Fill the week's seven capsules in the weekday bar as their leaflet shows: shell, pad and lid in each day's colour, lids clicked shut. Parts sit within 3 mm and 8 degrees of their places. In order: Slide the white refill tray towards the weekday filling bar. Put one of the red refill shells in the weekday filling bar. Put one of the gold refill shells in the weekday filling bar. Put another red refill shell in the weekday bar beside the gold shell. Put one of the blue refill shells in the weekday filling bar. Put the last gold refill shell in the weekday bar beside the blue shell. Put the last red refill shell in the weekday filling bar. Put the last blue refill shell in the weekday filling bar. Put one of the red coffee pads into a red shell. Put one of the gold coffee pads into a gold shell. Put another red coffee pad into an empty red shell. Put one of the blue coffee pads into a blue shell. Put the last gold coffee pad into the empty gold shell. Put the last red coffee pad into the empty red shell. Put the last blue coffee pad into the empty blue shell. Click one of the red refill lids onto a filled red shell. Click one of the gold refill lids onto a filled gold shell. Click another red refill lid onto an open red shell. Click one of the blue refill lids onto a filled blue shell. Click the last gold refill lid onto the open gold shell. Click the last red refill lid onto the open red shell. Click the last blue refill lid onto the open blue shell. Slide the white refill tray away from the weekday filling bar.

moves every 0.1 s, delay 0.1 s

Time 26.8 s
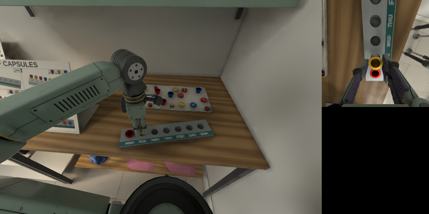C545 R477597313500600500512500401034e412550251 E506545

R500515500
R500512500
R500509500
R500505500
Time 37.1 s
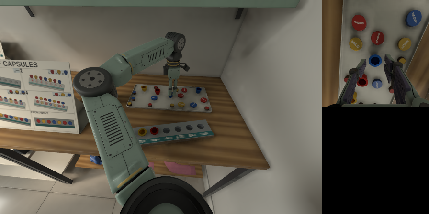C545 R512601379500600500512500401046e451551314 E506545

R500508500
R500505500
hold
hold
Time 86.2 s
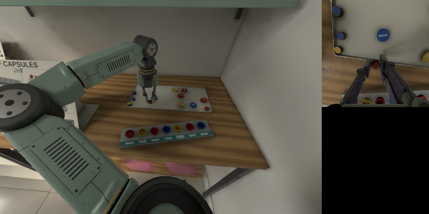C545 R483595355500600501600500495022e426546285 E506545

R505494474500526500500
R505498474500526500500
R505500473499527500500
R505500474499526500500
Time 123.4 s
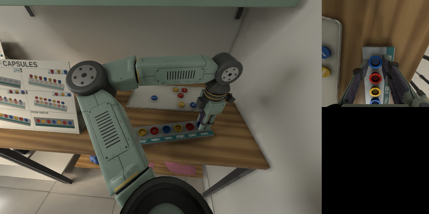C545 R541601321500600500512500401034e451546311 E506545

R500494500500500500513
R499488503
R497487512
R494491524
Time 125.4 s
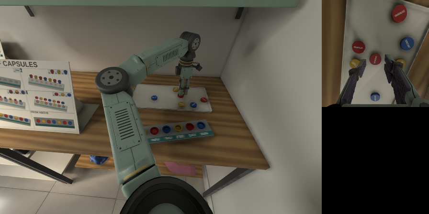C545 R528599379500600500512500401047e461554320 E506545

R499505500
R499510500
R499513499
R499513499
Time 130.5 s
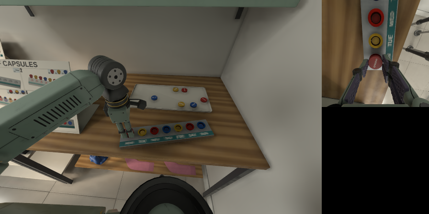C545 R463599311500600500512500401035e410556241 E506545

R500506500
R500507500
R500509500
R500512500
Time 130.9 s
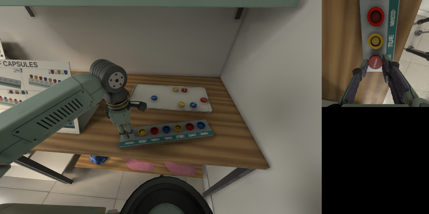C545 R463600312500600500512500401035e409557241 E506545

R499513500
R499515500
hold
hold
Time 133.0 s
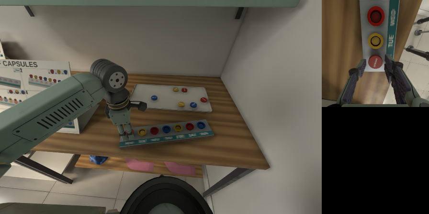C545 R463599311500600500512500401047e410556241 E506545

R514484512500493500500
R526486521500487500500
R536492529500482500500
R542496534501478499500e514482552
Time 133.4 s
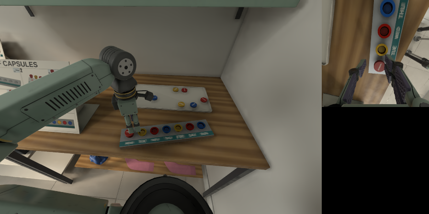C545 R473593319499600500529500404047e414546253 E506545

R543499535501477499500e514497559
R544500536501477499500e518499560
R543501536500478500500e522500557
R544500536501478500500e527500555
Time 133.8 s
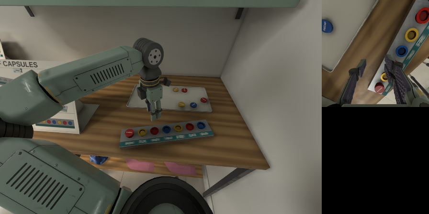C545 R492593334500600500559500419047e422544278 E506545

R543500535501477500500e529504552
R544500536501477500500e532505550
R544502536501477499500e535499543
R543504535501478499500e536502540
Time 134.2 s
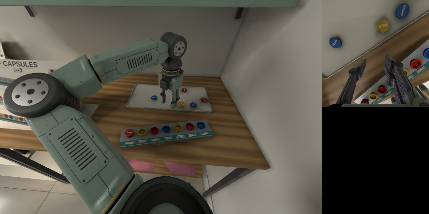C545 R511593349500600500582500443047e437544299 E506545

R537508530501481500500e531512536
R531512526501484500500
R520515518501489499500
R510512509501494499500
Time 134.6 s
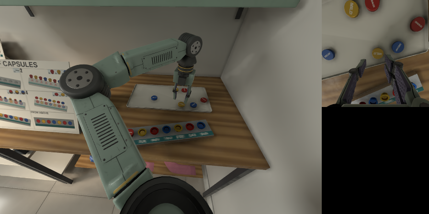C545 R523597359499600500593500462047e447547309 E506545

R503508504
hold
R500501500
hold
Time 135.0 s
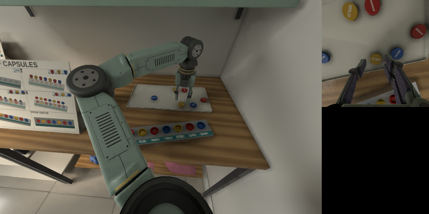C545 R525599360500600500594500466047e449548311 E506545

R500501500
R500505499500498500500
R500510499500496500500
R501513499500496500500
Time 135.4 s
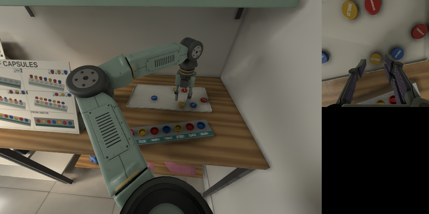C545 R525602360500600500595500468047e449549311 E506545

R501513499
R500511500500499500500
R500507500
R500504500
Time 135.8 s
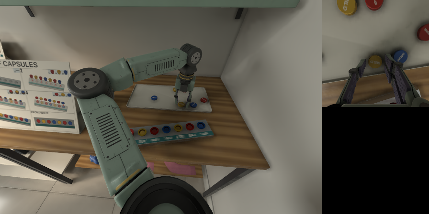C545 R525606360500600500596500470047e449551312 E506545

R500502500
hold
R500500500500500500460
R500500500500500500460
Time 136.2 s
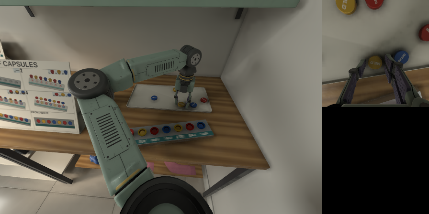C545 R525607360500600500596500470047e449551312 E506545

R500500500500500500460
R500500500500500500460
R500500500500500500464
hold
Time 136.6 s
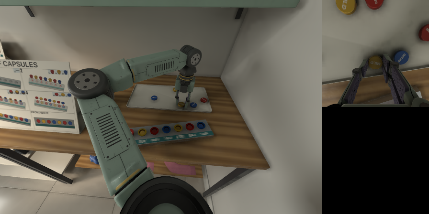C545 R525607360500600500596500470035e449551312 E506545

hold
hold
hold
hold
R500491499
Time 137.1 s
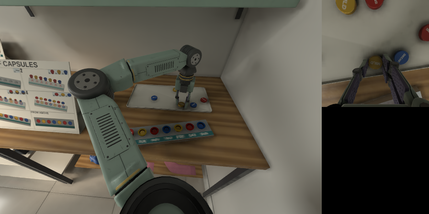C545 R525607360500600500596500470035e449551312 E506545

R498480498500501500500
R490469491500507500500
R481467482500513500500
R471476471500519500500
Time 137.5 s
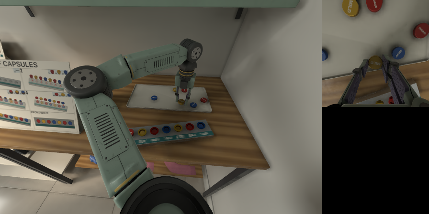C545 R523597357500600501593500464035e445547307 E506545

R464488464499524501500
R460496460499528501500
R459499459499529501500
R458501459499528500500e464515459
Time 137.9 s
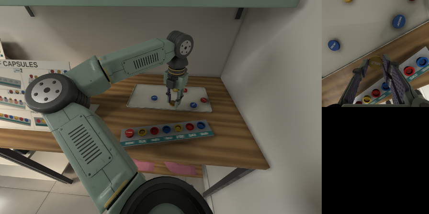C545 R507592342500600501574501433035e429550293 E506545

R459501459499528500500e467510453
R458501458499529501500e470505446
R460501460499528501500e476497441
R463503463498526501500e480497441
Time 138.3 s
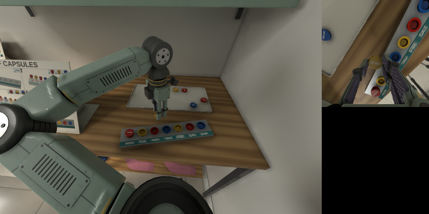C545 R490592325500600502542502409035e416553271 E506545

R468504467499522500500e486501447
R477505476499516500500e492501460
R485505486499510500500e496501475
R493504494499505501500
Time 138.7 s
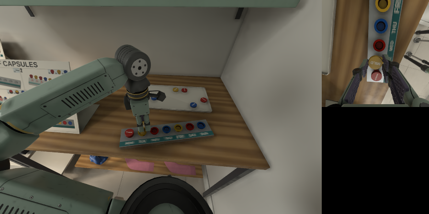C545 R478594314500600501515501401035e411553254 E506545

R498502498
hold
hold
R500505500
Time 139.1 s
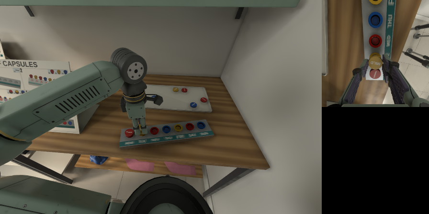C545 R477594313500600500512501401035e411553253 E506545

R500510500
R500512501
R500511501
R500508500
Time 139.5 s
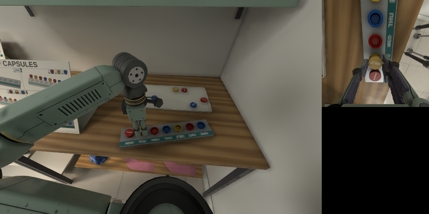C545 R477598313500600500512500401035e411555253 E506545

R500505500
R500505500
R500507500
R500509500
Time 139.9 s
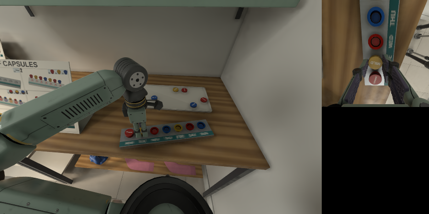C545 R477600313500600501512501401035e410556253 E506545

R500511500
R500513500
R500514500
hold
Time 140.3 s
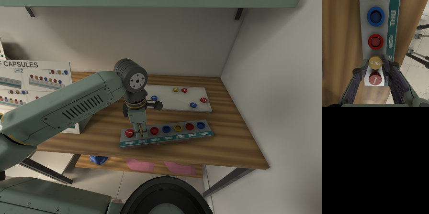C545 R477601313500600501512501401035e410557254 E506545

hold
R500510500
R500506500
R500502500
R500499500
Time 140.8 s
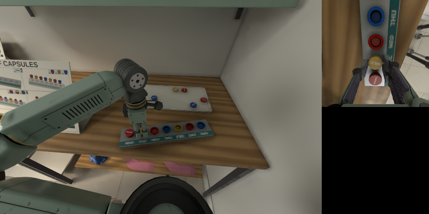C545 R477601313500600501512501401035e410556254 E506545

R500497499
R499497499
R499498500
hold
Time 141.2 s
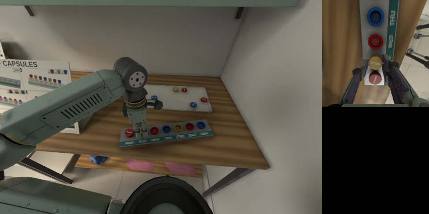C545 R476600313500600501512501401035e410556253 E506545

hold
R500501500
R500502500500500500512
R500502500
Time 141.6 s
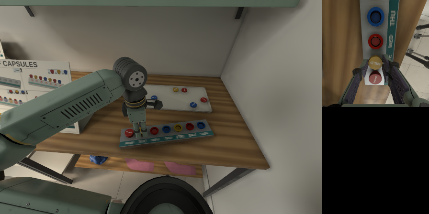C545 R476600313500600500512500401035e410556253 E506545

hold
hold
hold
R501493501
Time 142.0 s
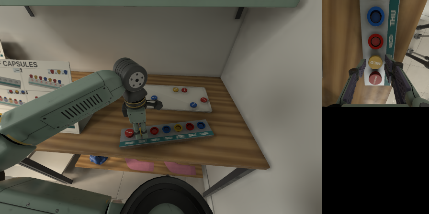C545 R476600313500600500512500401047e410556253 E506545

R503486503
R510483514500498500500
R518486526500496500500
R526492536500494500500
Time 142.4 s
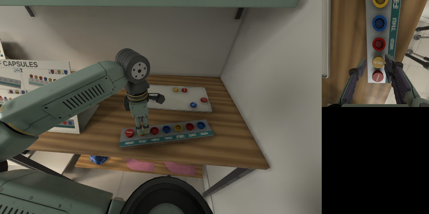C545 R481594318500600500515500401047e413551260 E506545

R530496542500493500500
R532499545500492500500
R531500544501492500500
R531500544501492500500e525503549
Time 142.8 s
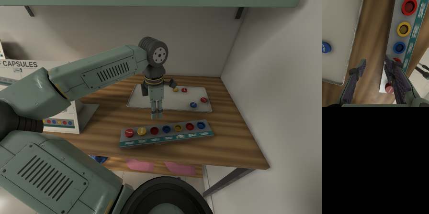C545 R494593336500600499526499403047e424544281 E506545

R532500546501492499500e527508550
R532501545501493499500e530503543
R532500545501493500500
R532500545501492500500
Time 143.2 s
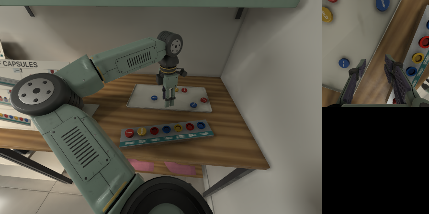C545 R508593355500600499536499407047e438545300 E506545

R532500546502492500500
R532500545502493500500
R532500545501493500500
R531502545501492500500
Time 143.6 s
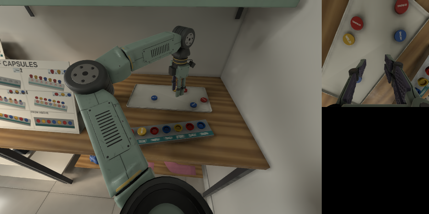C545 R521593373500600499546499411047e455545314 E506545

R530505544501492500500
R527509539502493500500
R522513531502495500500
R514514521501497500500
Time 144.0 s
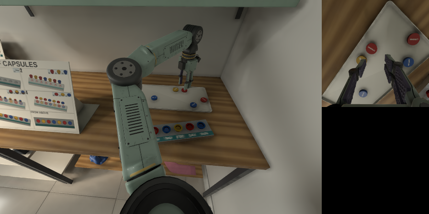C545 R533596389500600499554500416047e474549323 E506545

R507513512
R502508505
hold
hold
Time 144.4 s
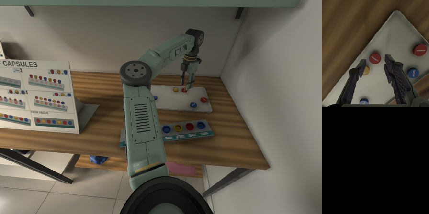C545 R535599392500600500555500417047e477551325 E506545

hold
R499506500
R499511500
R499514500
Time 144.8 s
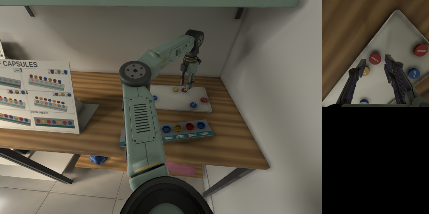C545 R535601392500600500555500417047e476552325 E506545

R499513500
R499511500
R500508500
R501504500
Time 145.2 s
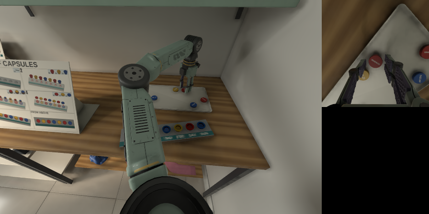C545 R535606392500600500555500417047e475554325 E506545

R500502500
R500501500
R500501500501499500460
R500500500501499500460
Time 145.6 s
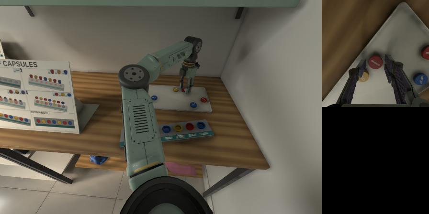C545 R535607392500600500556500417047e475554325 E506545

R500499500500500500460
R500499500500500500460
R500500500500500500464
hold
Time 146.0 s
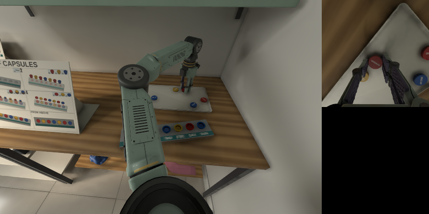C545 R535606392500600501556501417035e475554325 E506545

hold
hold
hold
hold
R500491500
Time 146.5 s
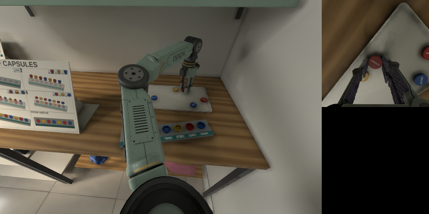C545 R535606392500600501556501417035e475554325 E506545

R499481497
R494470488500502500500
R488467478500504500500
R481474467500506500500
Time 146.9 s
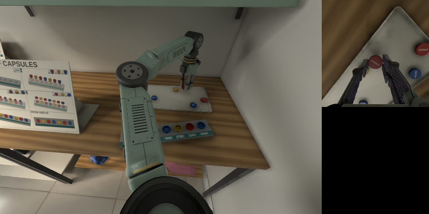C545 R533597389500600501554501416035e471548322 E506545

R475486456499507500500
R473496452498508500500
R472499451498509500500
R472500450499509500500
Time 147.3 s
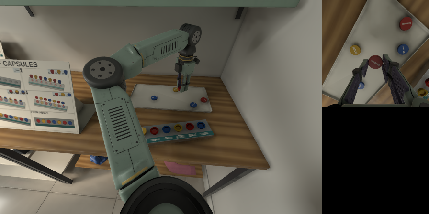C545 R523592371500600501545501411035e452544311 E506545

R472500449499509500500
R472501449498508500500
R471501449498508500500
R471501450498509500500
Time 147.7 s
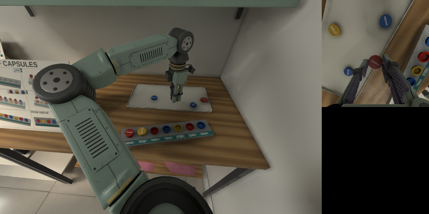C545 R510592350500600502533501406035e435544296 E506545

R472500451498509500500
R473501451499508500500
R473501451499508500500
R474502454499508500500
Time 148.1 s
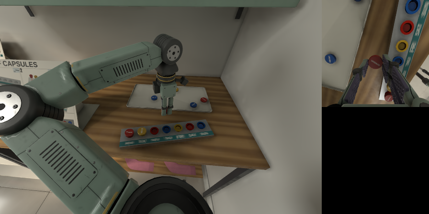C545 R498592329500600502521502402035e421548279 E506545

R479504462498507500500
R485505472498505500500
R490505482499503501500
R495503492
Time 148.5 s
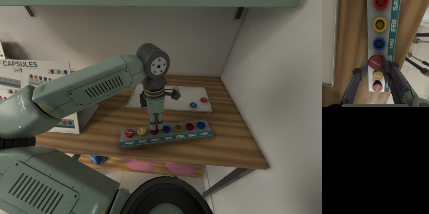C545 R490594315500600501513501401035e415553268 E506545

hold
hold
hold
R500506500
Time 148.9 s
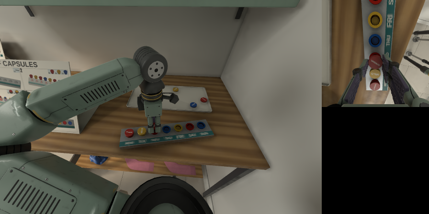C545 R489594314500600501512501401035e415553267 E506545

R500511501
R500512501
R500510501500500499500
R500508500
